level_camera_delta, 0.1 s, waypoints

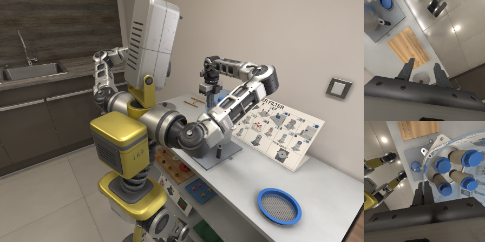R 152 450 891, 5 100 3, 79 -6 61, 3. L -120 415 1072, 1 100 -1, -99 1 14, 50. Base. Camera 767, 1 53 85, 100 -3 0

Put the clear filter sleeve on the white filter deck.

R503500503499501502498 L500499500500501500500 B500500500
